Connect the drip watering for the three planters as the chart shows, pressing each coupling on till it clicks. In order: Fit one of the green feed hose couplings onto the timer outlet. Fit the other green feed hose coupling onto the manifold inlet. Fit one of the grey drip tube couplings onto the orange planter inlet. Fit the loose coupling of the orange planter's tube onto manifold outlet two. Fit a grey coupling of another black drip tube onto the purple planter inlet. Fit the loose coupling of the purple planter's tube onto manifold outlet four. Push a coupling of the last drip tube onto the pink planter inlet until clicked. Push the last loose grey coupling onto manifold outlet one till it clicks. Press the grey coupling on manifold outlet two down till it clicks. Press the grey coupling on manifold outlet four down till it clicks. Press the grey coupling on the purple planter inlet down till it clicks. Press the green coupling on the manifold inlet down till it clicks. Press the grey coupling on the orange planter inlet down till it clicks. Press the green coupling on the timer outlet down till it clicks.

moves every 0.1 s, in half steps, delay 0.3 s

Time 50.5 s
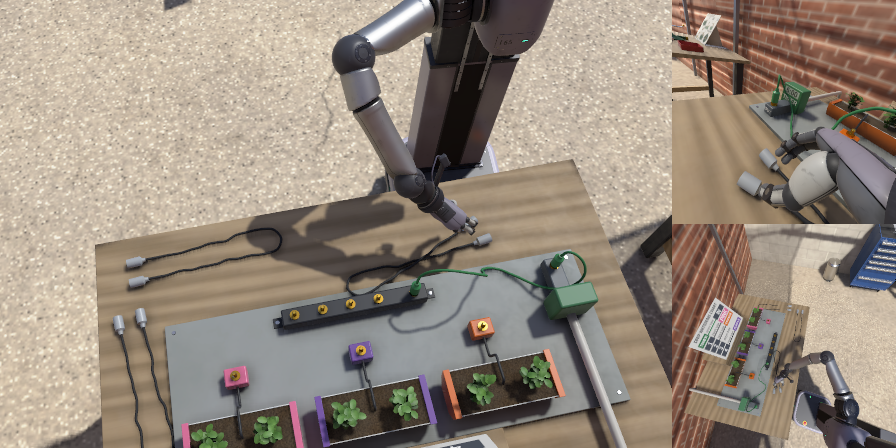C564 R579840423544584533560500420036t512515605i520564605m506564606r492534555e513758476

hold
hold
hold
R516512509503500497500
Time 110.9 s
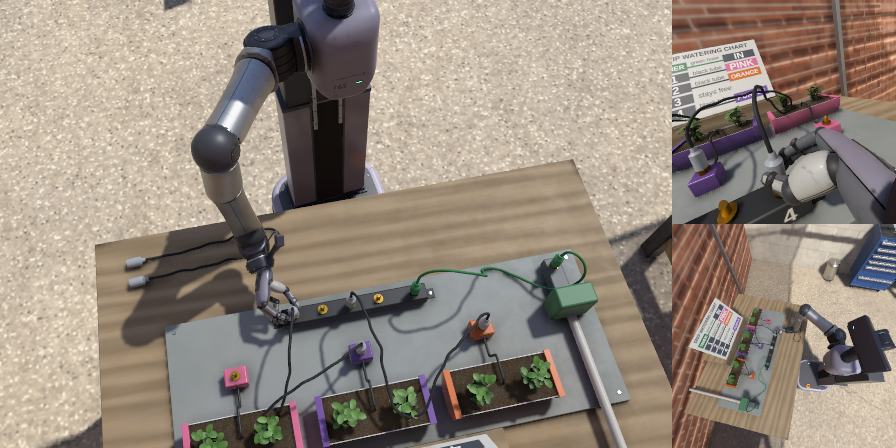C564 R479841364579543455452496412013t518525604i517551605m506550604r491537547e447753416

Rt500499500i500502500m500501500
Rt500498500i499503500m500502500
R503502501t499498500i499503500m500503500
Rt498494500i500508500m500508500r500499502
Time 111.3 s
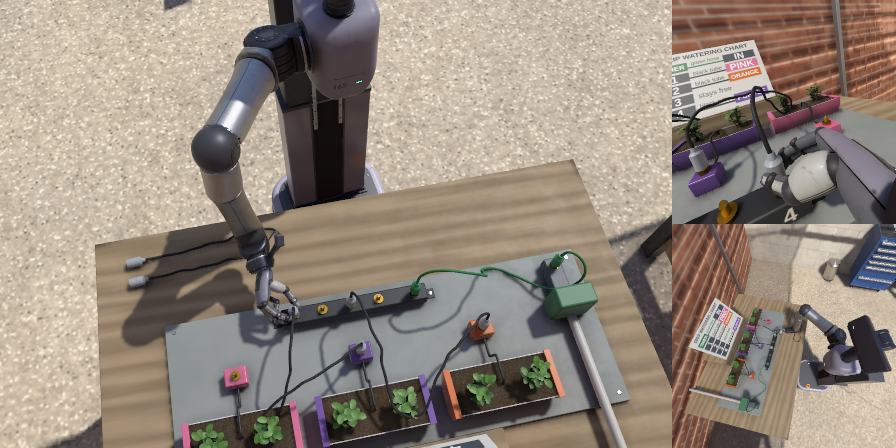C564 R479841364579542455452496412015t518524604i518552606m506551604r491537547e447753416

Rt496492500i501509499m500511500r500499504
Rt496494500m500508500r500499504
Rt497497500i502504500m500504501r500499505
Rt498500500
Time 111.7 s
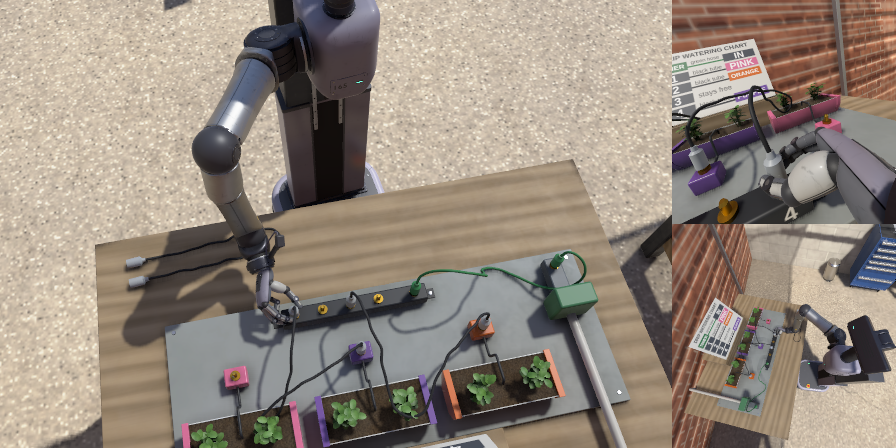C564 R479841364579543455452496412023t518520604i517556606m506555604r491536547e447754416

Rr501499504
Ri501500500
hold
hold
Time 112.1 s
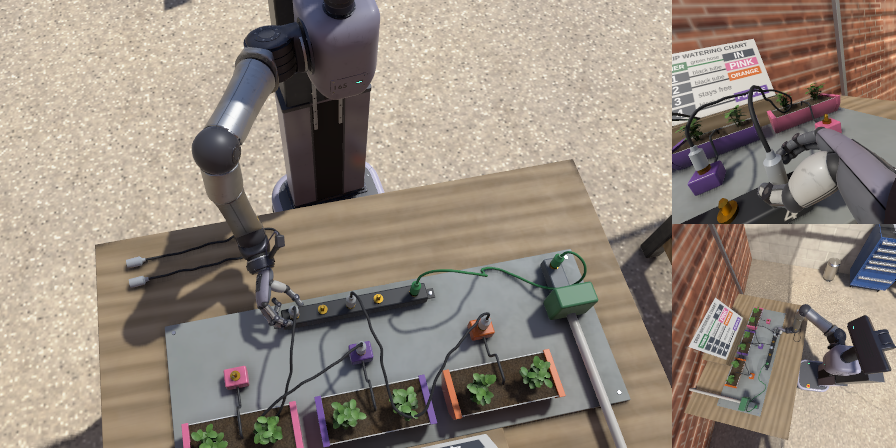C564 R479841364579543455452496412037t513515604i519564605m506564605r491535553e447754416

R483484511
R461470521501500502500
R435456531502496512500
R418450538503490525500
R409452537505486536500
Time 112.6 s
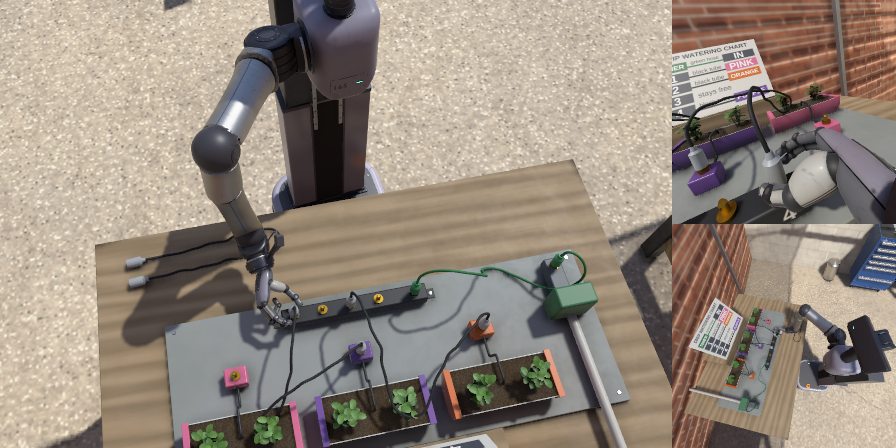C564 R478841365579543455452496412036t513515604i520564605m506564605r492534555e447754416

R405456536506482545500
R403462532507482547500
R403468531506482549500
R402474529506482549500
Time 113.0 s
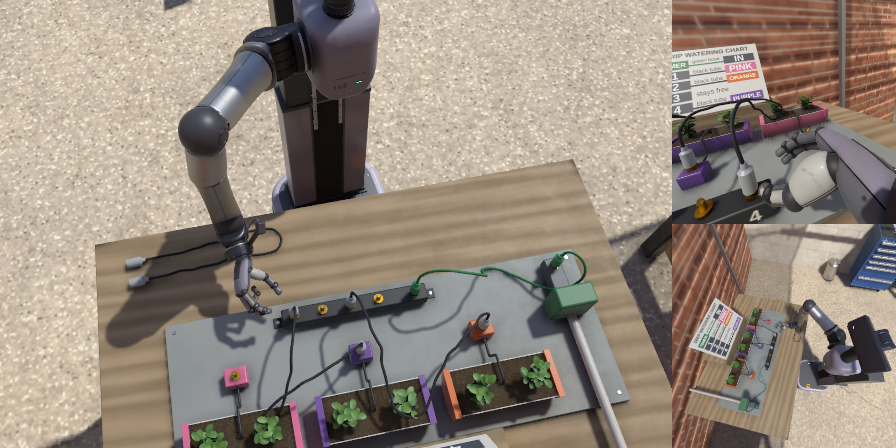C564 R466834370575553460457492410036t513515604i520564605m506564605r492534555e443744419

R402478529506480549500
R400482529508480548500
R399486528508480548500
R400488525508482548500
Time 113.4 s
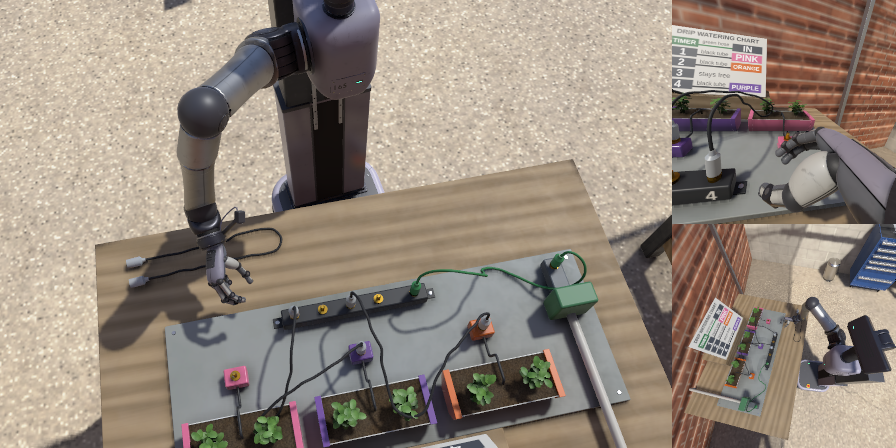C564 R451830375563571469469486406036t513515604i520564605m506564605r492534555e444734423

R400492525507482551500
R400496525507482551500
R400500525507482551500
R402504524508482548500
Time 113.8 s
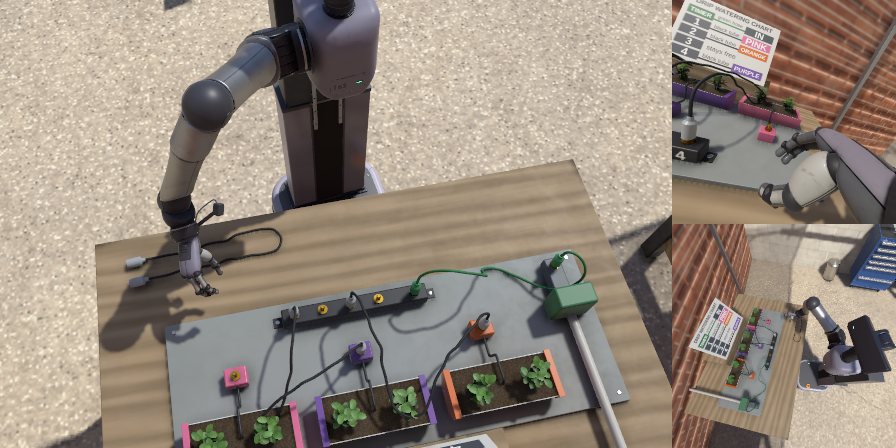C564 R435829379546586477483484403036t513515604i520564605m506564605r492534555e447731424

R402508524508480548500
R402514524508480548500
R402518524506480549500
R403524522506482549500
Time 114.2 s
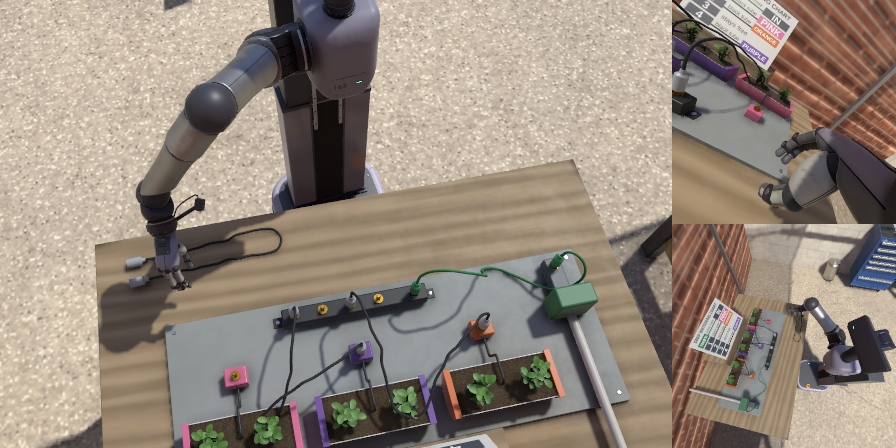C564 R419829383524596484496484401036t513515604i520564605m506564605r492534555e448731423

R405530521507482551500
R409538520508482550500e488558481
R417548519508482548500
R433556515507482547500
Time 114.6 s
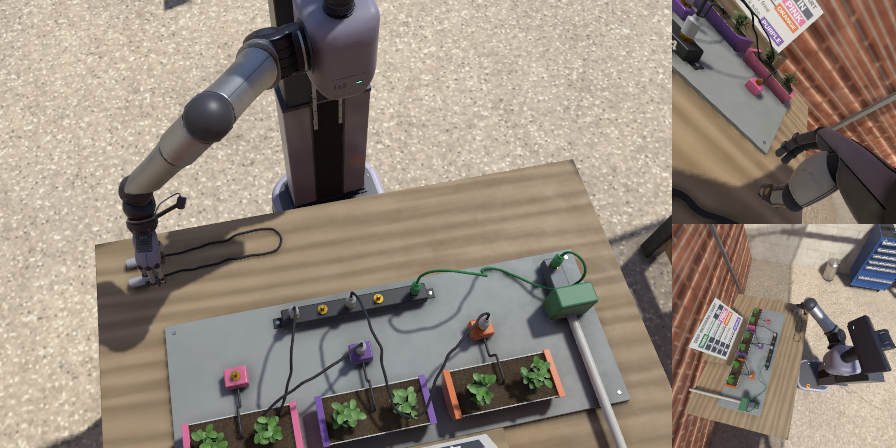C564 R403833386500599488510488401036t513515604i520564605m506564605r492534555e447736421

R451562512505484541500
R471548509502488529500
R488528507502494516500
R497510503
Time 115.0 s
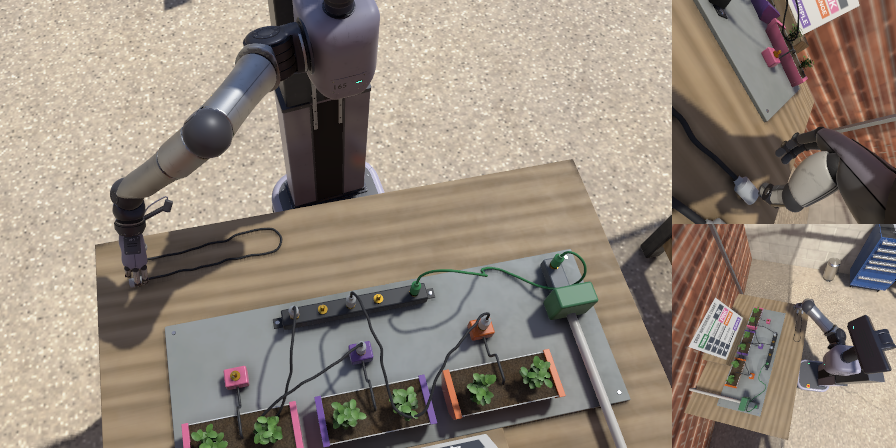C564 R390840389477597491521496402036t513515604i520564605m506564605r492534555e445744419

hold
hold
R498518501500498500500
R496536500500496500500
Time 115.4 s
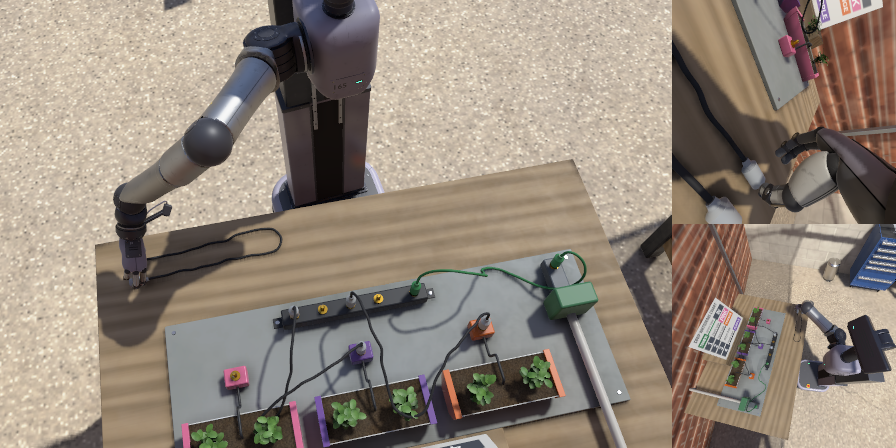C564 R387845389468594491525500403036t513515604i520564605m506564605r492534555e444750417

R493554498500494500500
R495556498
R496546500500496500500
R498532501
hold
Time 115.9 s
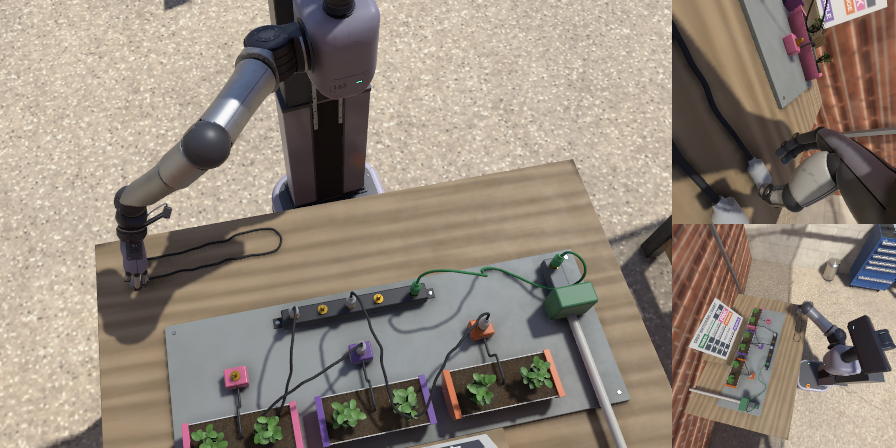C564 R386849389468594491526500404036t513515604i520564605m506564605r492534555e442753417

hold
hold
Rt500504500i500496500m499495500
Ri500495500
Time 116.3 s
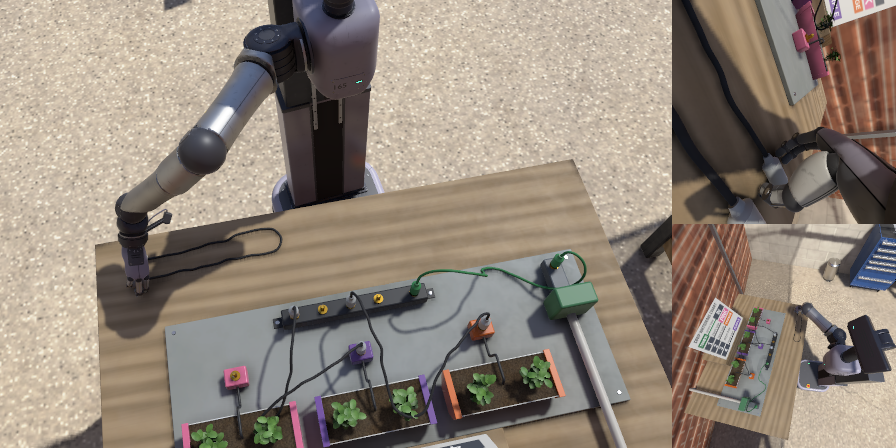C564 R386855389468594491528500404036t513515604i520564605m506564605r492534555e440758418

Rt499504500i500495500m500495500
Rt499504500i500495500m500495500
Ri500495500m500495500
Rt500503500i500494500m500495500
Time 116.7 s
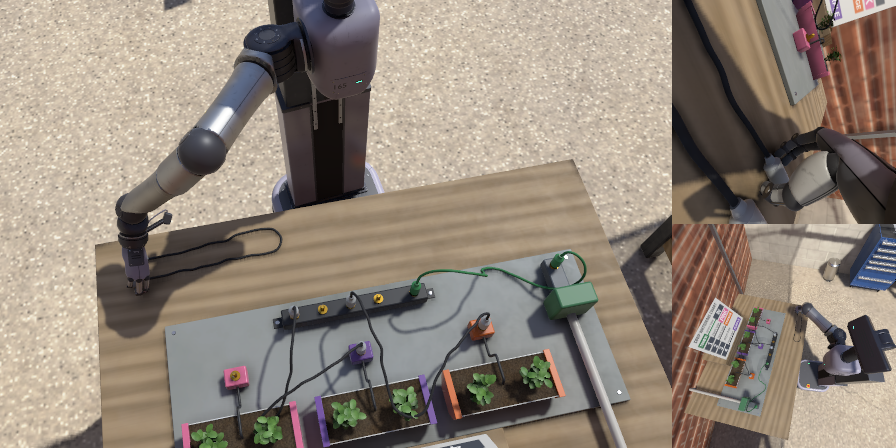C564 R386856389468594491528500404030t513518604i520561605m505560605r492534555e440758418

Rt500504500i500494500m500494500
Ri500494500m500499500
Rt500501500i500498499m500499499
Rt501508498i499496498m500496498r500500499
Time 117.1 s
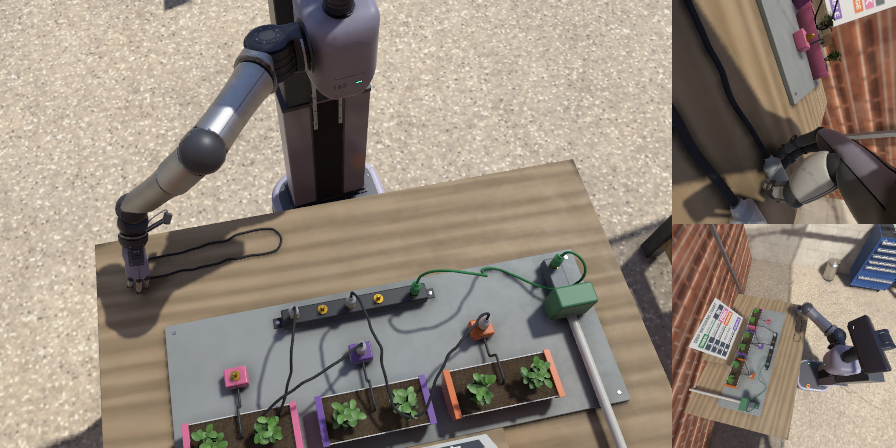C564 R386856389468594491528500404021t512521604i520555606m505554606r492534555e440758418

Rt502516495i499493497m500492496r500500497
Rt502521493i498491497m499490496
Rt502519494
Rt502519494i499490497r500500498
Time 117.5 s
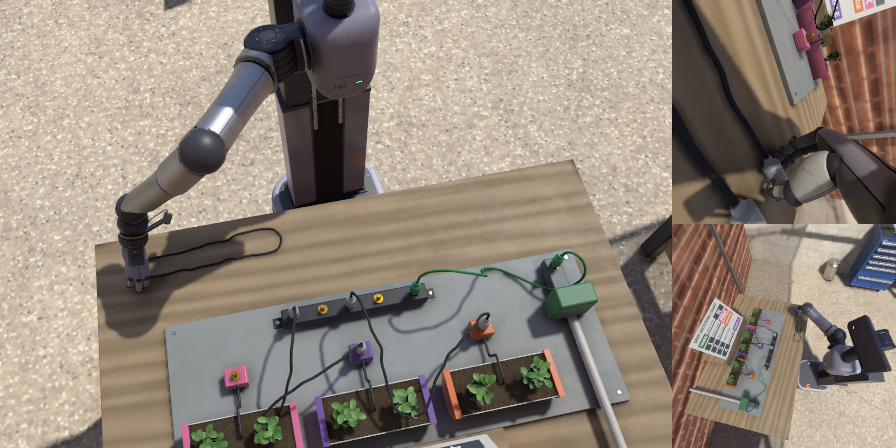C564 R386856389468594491528500404018t512521605i520552605m505553605r492534555e440758418

Ri499490497m500490496r500500498
Rr500500498
hold
Rr500500498
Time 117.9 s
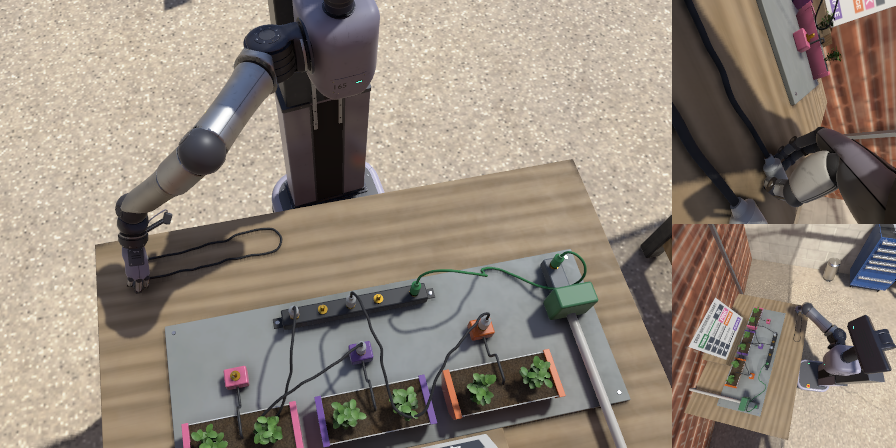C564 R386856389468594491528500404016t513523604i520552605m504552605r492534552e440758418

hold
R503494501
R504474499498502494500m500491497r500501498
R505450496498506488500
R509430490497512475500
R515420484495516465500
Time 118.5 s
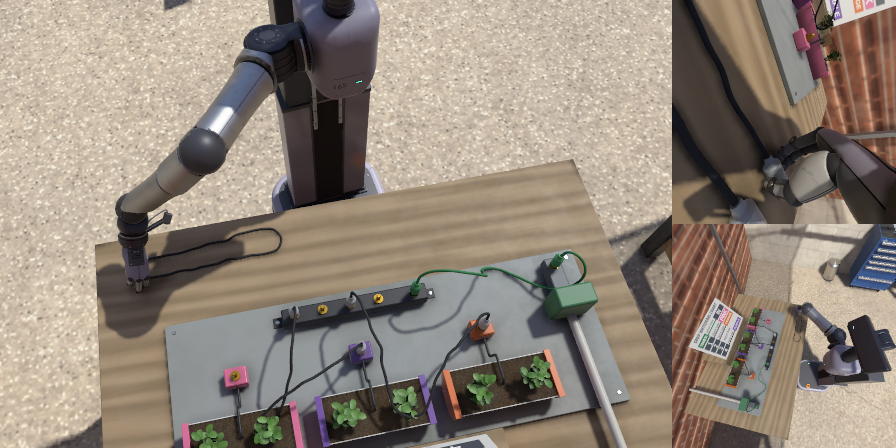C564 R386855389468594491528500404016t513523604i520551605m505552605r492534549e440758418

R521420477494520457500m499491496r499501499
R529424470493520453500
R533430464492522452500
R539438457492522452500
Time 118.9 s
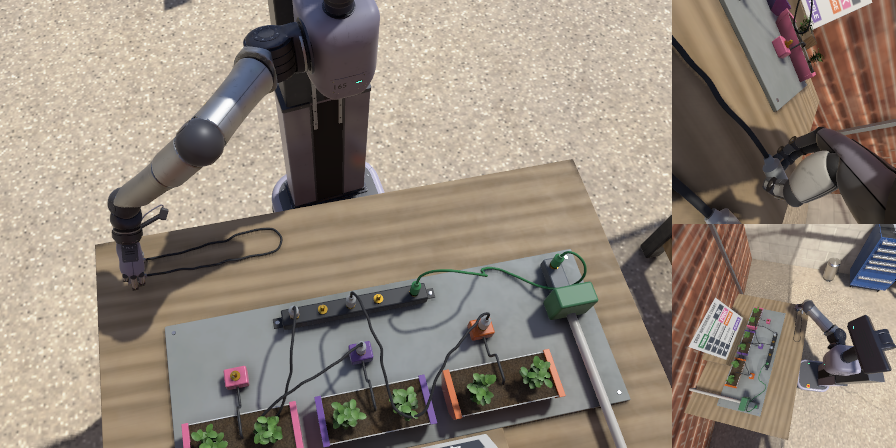C564 R387846387479597490522495403016t513523604i520551605m506552605r492535547e440752419

R544446451492522452500e499474509
R548452447492520452500e500482506
R551458444492520452500e500488504
R554466445492520452500
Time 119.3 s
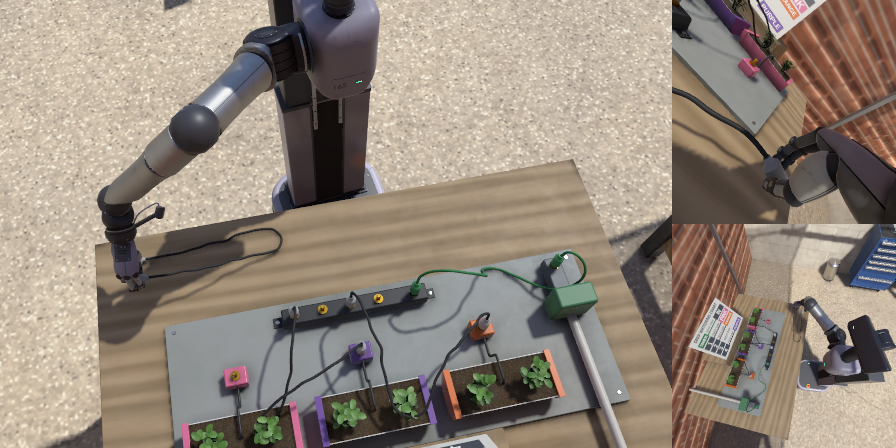C564 R393836381503599488509487401016t513523604i520551605m505552605r491536546e439745421

R555472443492522452500
R555476443492522452500
R557482442492522452500
R559484441492522452500
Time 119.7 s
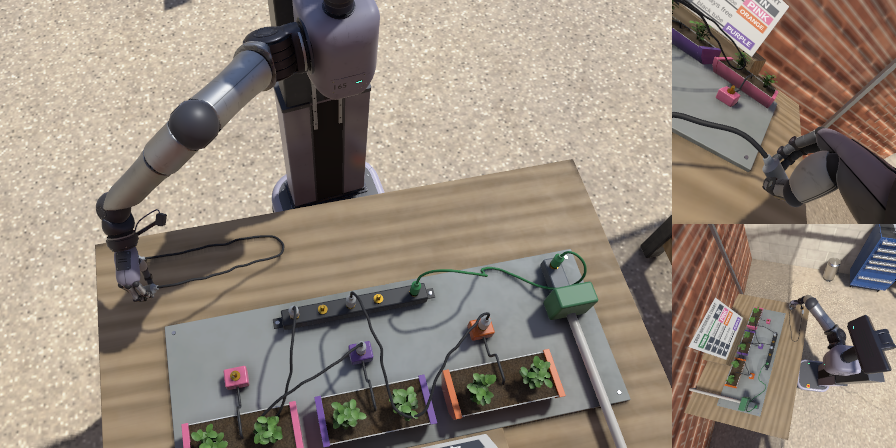C564 R401830373526595482495483402016t513523604i520551605m505552605r491536546e439742422

R559488441492522452500
R559492441492522452500e494520496
R559496441492522452500
R561500441492522452500
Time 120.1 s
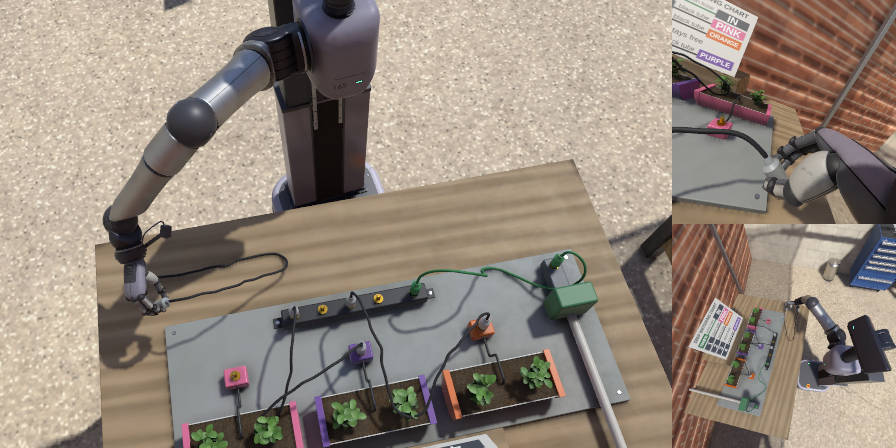C564 R410827364546585475479483404016t513523604i520551605m505552605r491536546e438742423

R562506442492522452500
R562508442492520452500
R560514443492522452500
R560518445493522453500
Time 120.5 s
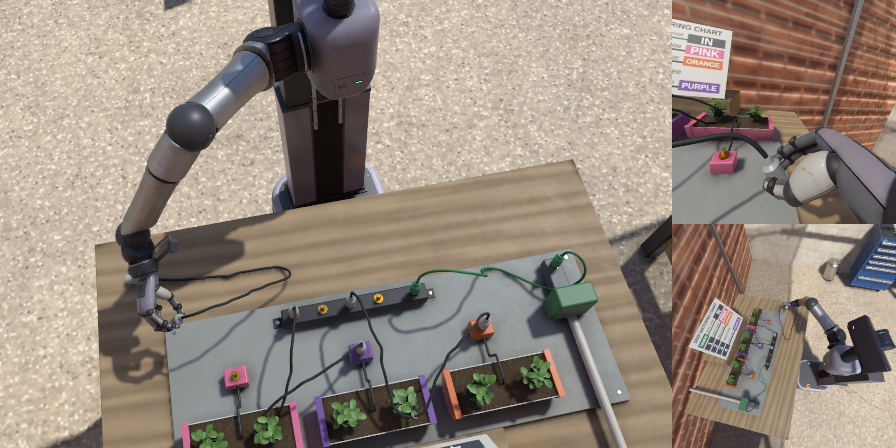C564 R419826354562570466465486408016t512523604i520551605m505552605r491536546e437745422

R557528448493520453500
R552532457493520458500
R538526471495514470500
hold
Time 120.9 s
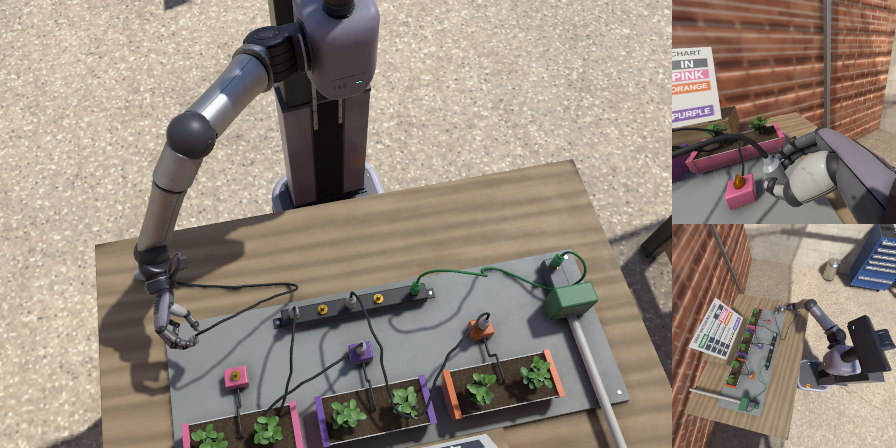C564 R429828345573552456452493413016t512523604i520551605m505552605r491536546e436750421

R511506494499504492500
R504500500
hold
hold
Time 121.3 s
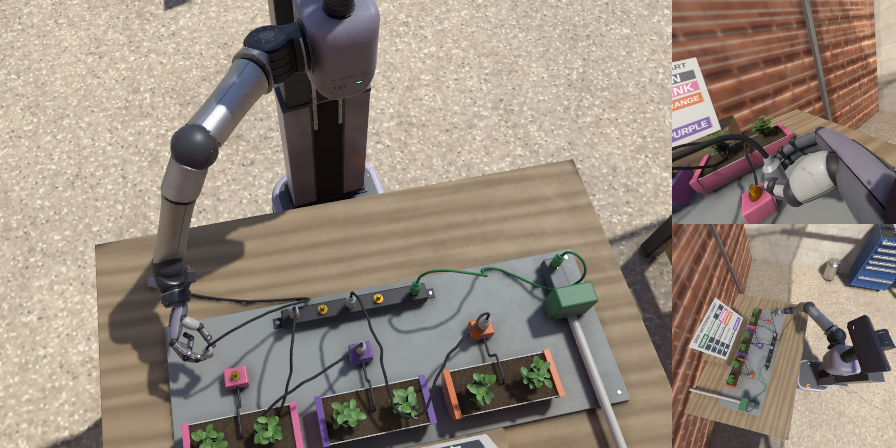C564 R434832340577538449445499416016t512523604i520551605m505552605r491536546e436758420

hold
hold
hold
hold
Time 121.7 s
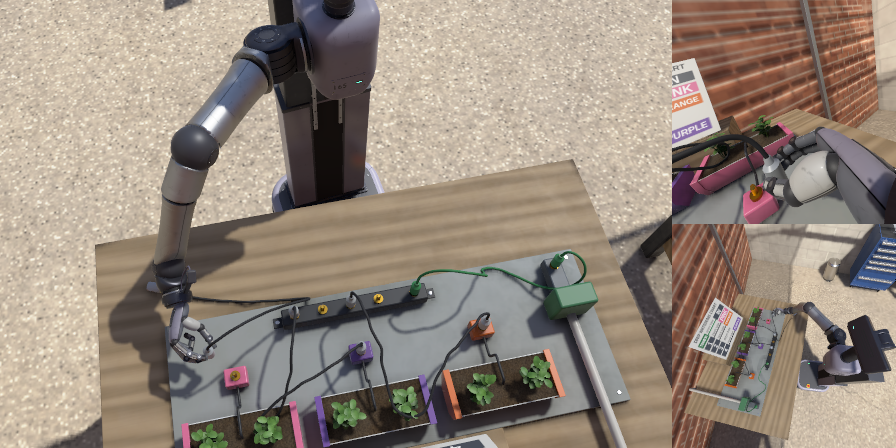C564 R435832340577538449445500417016t512523604i520551605m505552605r491536546e436758420

hold
hold
hold
hold
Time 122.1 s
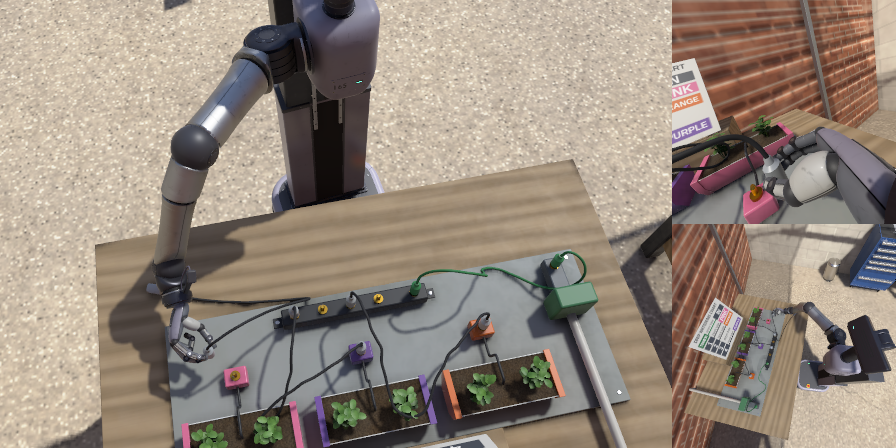C564 R434832340577538449445500417016t512523604i520551605m505552605r491536546e436758420

hold
hold
hold
hold
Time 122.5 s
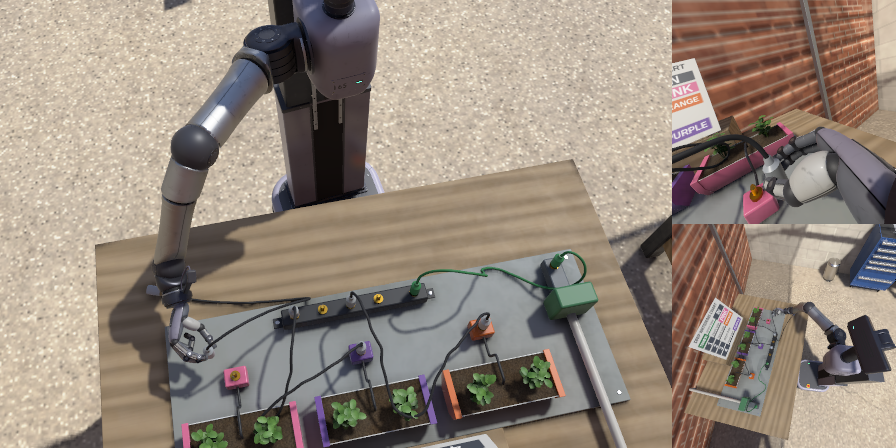C564 R434832340577538449445500416016t512523604i520551605m505552605r491536546e436758420

hold
hold
hold
hold
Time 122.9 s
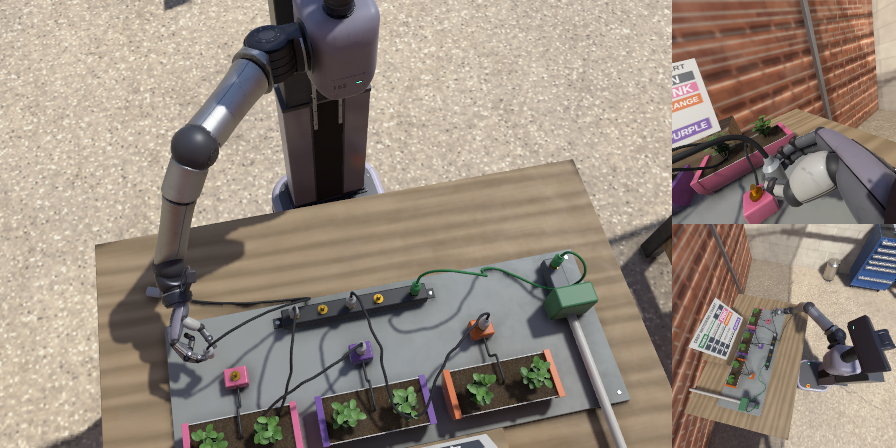C564 R435832340577538449445500416016t512523604i520551605m505552605r491536546e436758420

hold
hold
hold
hold
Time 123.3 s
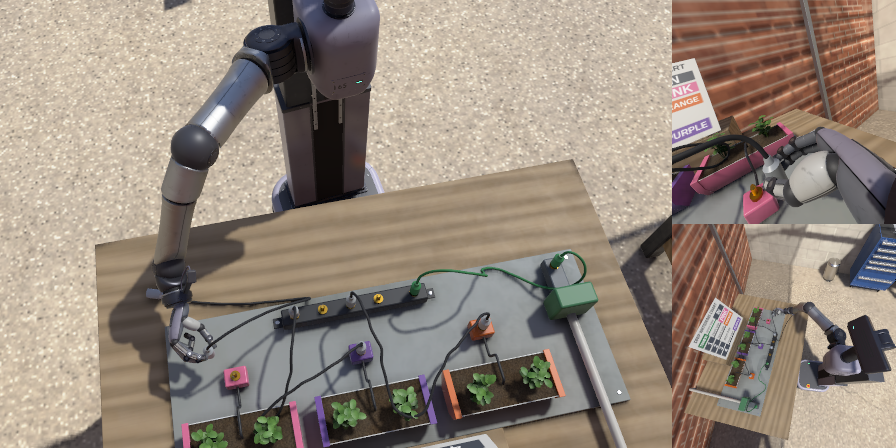C564 R435832340577538449445500416016t512523604i520551605m505552605r491536546e436758420

hold
hold
hold
hold
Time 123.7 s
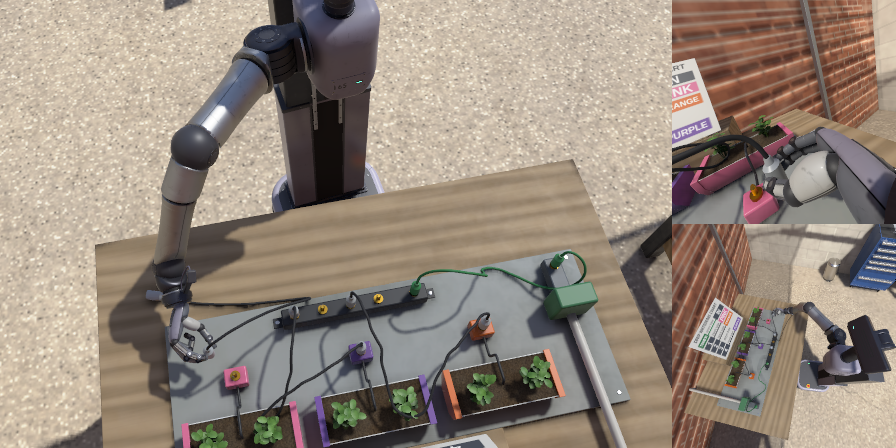C564 R435832340577538449445500416016t512523604i520551605m505552605r491536546e436758420

hold
Rt502520493i499492497
hold
hold
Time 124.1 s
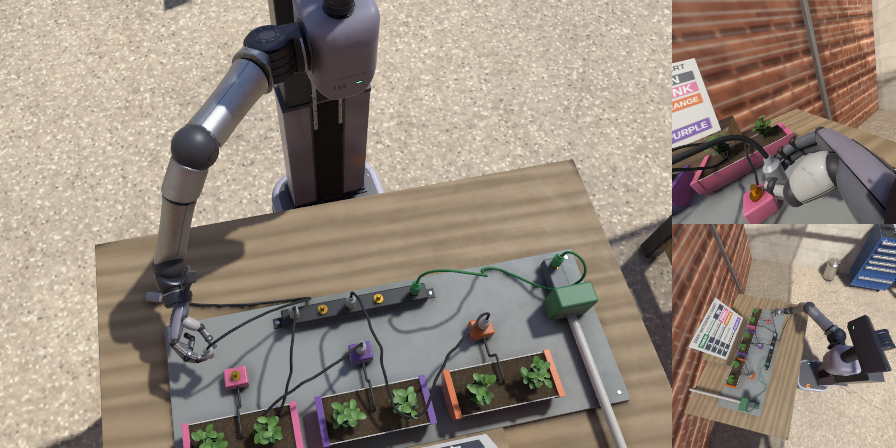C564 R435832340577538449445500416016t512523604i520551605m505552605r491536546e436758420

hold
hold
hold
hold
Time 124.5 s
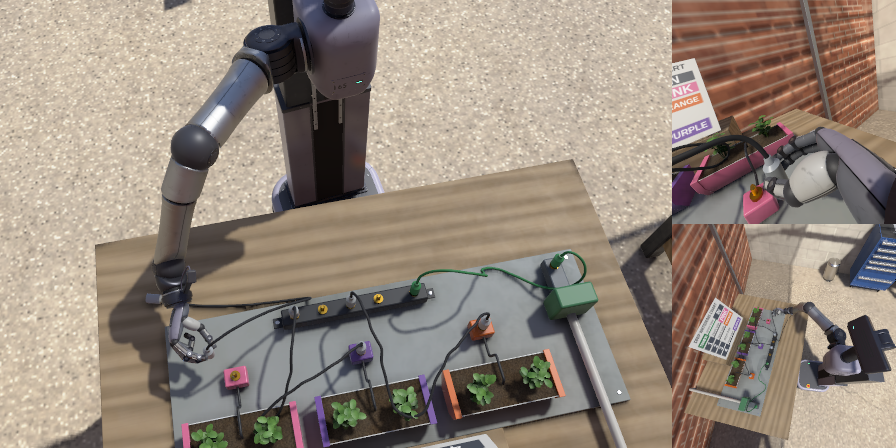C564 R435832340577538449445500416016t512523604i520551605m505552605r491536546e436758420

hold
hold
hold
hold
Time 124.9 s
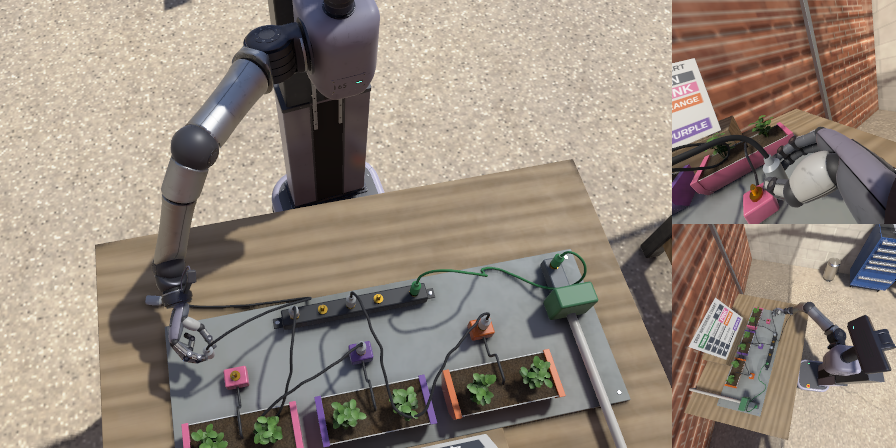C564 R435832340577538449445500416016t512523604i520551605m505552605r491536546e436758420

hold
hold
hold
hold
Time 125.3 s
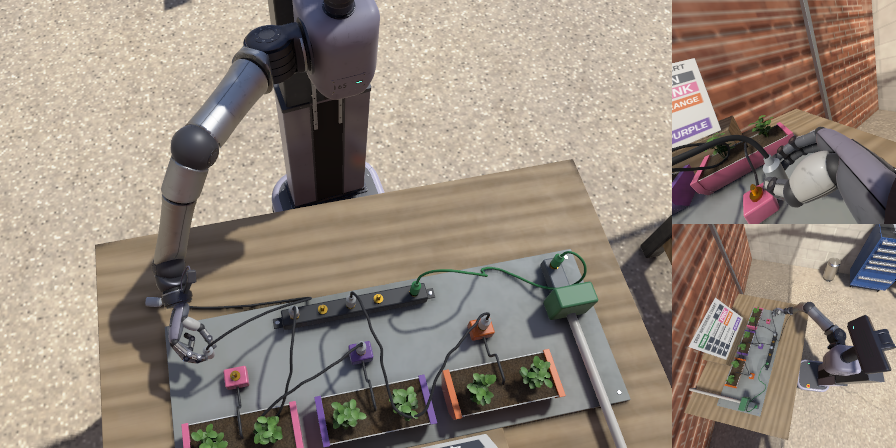C564 R435832340577538449445500416016t512523604i520551605m505552605r491536546e436758420

hold
hold
hold
hold
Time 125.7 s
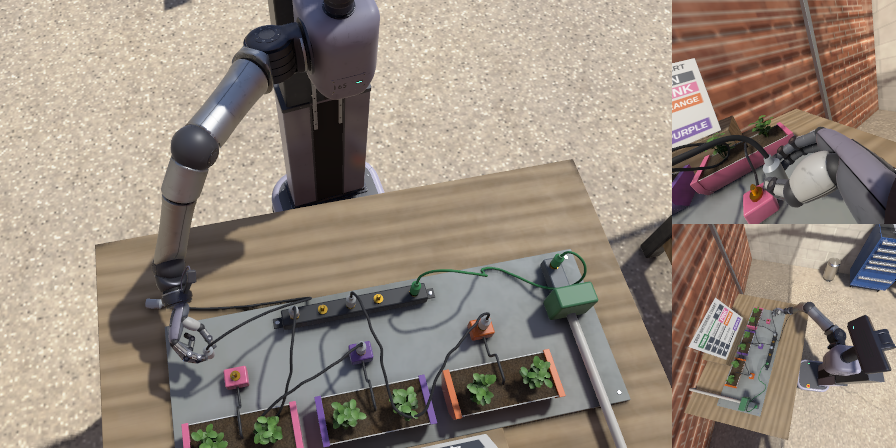C564 R435832340577538449445500416016t512523604i520551605m505552605r491536546e436758420

hold
hold
hold
hold
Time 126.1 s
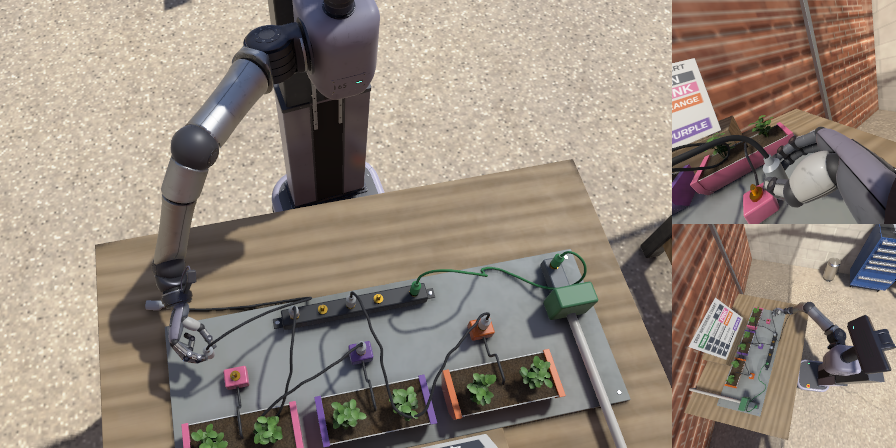C564 R435832340577538449445500416016t512523604i520551605m505552605r491536546e436758420

hold
hold
R516498492499500498500
R533500479499500496500t505529487i497486495m499485493r500500501
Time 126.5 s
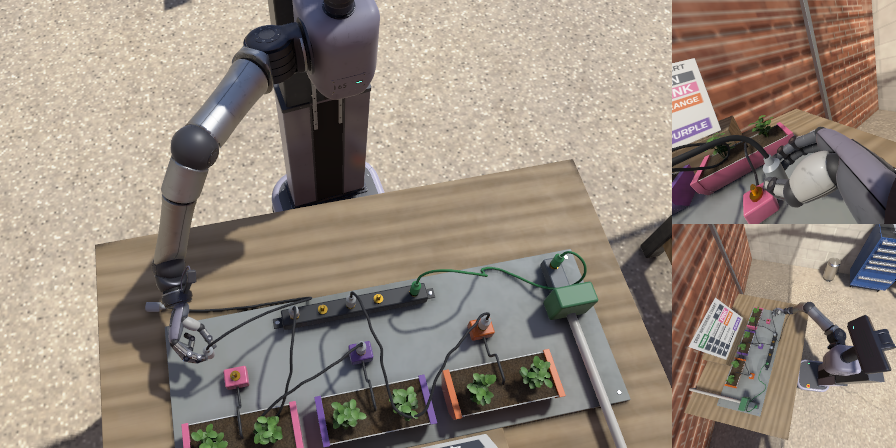C564 R435832340577538449445500416016t512523604i520551605m505552605r491536546e436758420

R551502466496500495500t506537480i497481492m499481490
R561506458495500493500t506538480
R561514458495500493500t506538479i495480491m500479489
R552520463495500493500i491482492
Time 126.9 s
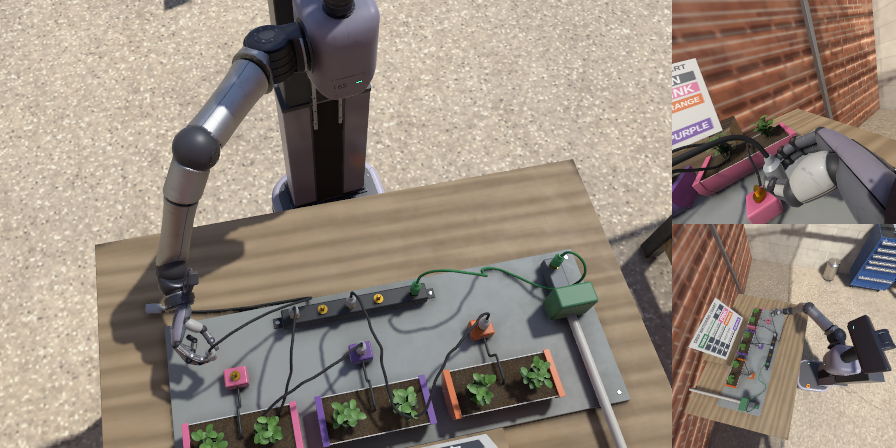C564 R437832338578537449445500416015t512524604i520552605m505552605r491536547e437759419

R536522476
R521522488
R509522496t507539478i491481491r500500499
R504522500
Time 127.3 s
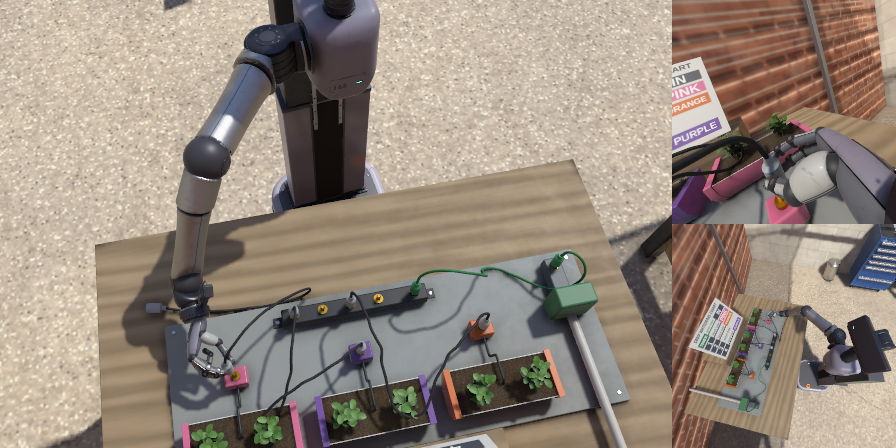C564 R445834332579533448445500416014t512524604i526549605m503552606r491536547e441764417

R503526503
R501528502
R503532503t503538479i500477489m502483490
R506534504
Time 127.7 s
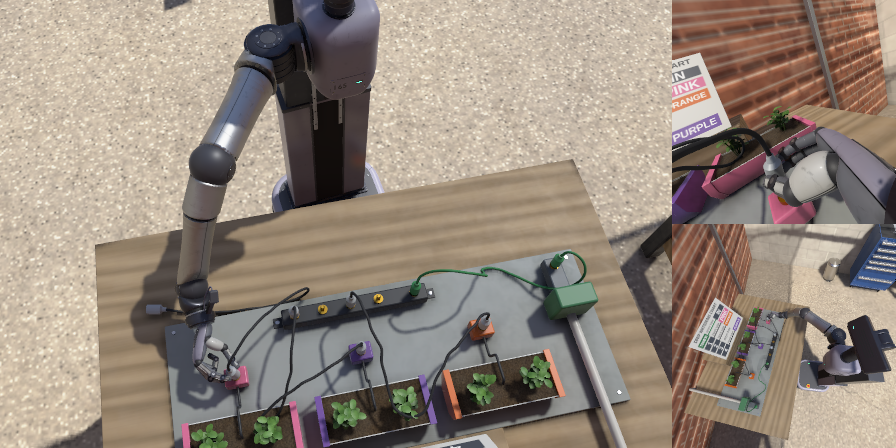C564 R447838330579532448445500416014t515525604i517552606m503550605r491536547e443769417

R506528504t499536480i499475488m502483491
R506524504
Rt495535480i496474488m502484492
hold
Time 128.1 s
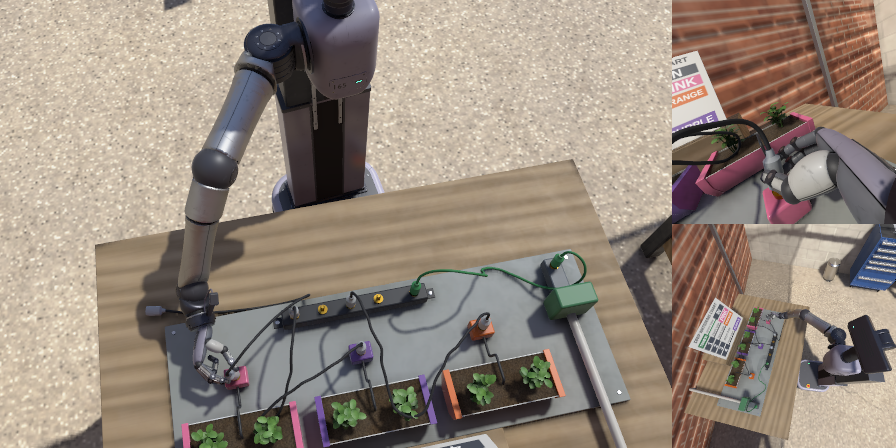C564 R446841330579531447445499417013t520526603i519554606m502549604r491536546e443773417

Rt498536480i494476489m501483490
hold
hold
hold
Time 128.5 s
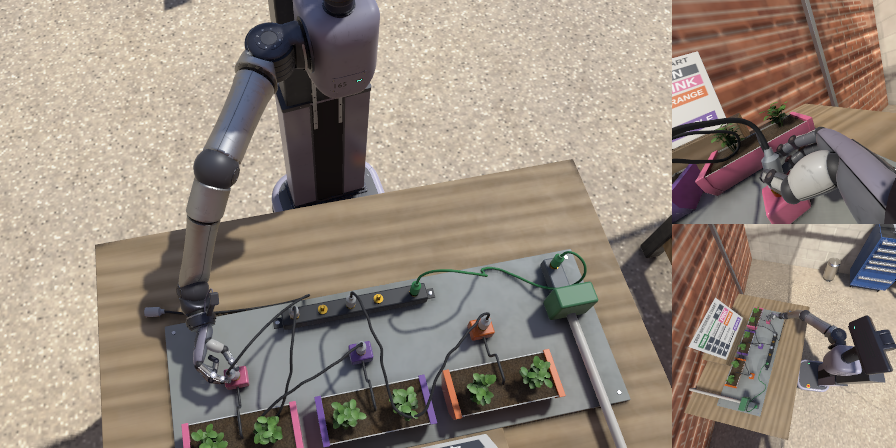C564 R446841330579530447445499417013t521526603i522554606m503549604r491536546e444775417

hold
hold
R507512502
R504506500
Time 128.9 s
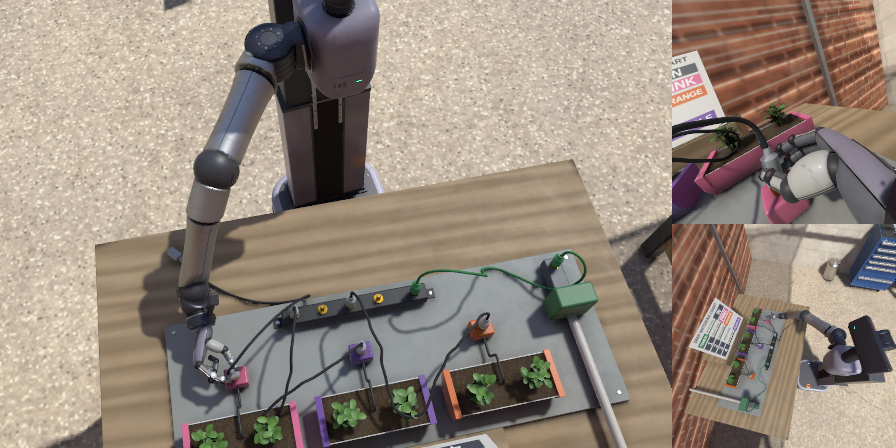C564 R446842330579531447445499417013t523526603i524554606m504549604r491536546e444776417

R503498501t498528487i494482493m500487493
R503496501t498510497i498494498m500495498
R503496501t500499500i500501500m500501500
Rt500498500i501502500m499502500
